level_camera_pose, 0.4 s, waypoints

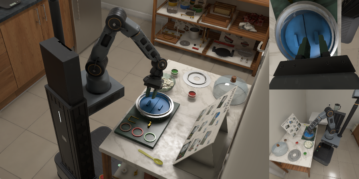R 116 1126 1258, -22 86 -47, -90 1 43, 26. Base. Camera 1222, 1 65 76, 100 -2 0
R529781565478586453410501543026 B500500500

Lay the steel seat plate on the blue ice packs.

R550781584493593463401499516041
